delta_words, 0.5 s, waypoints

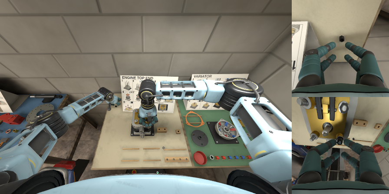R 12 503 221, 2 99 -17, 99 0 14, 15, tips 18 -16 131, 19 15 131, -19 10 129, -19 -9 129. L -255 681 474, 2 94 34, -100 0 6, 22, tips 19 19 131, 19 -19 131, -19 -19 131, -19 19 131. Base. Head 0 52. Camera 1526, 0 79 62, 100 0 0

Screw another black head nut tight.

R right 15 away 16 ccw 78 open 1t500503500i500499501m500504503r500496503 L right 0 open 1i500500500m500500500r500500500 B500500500
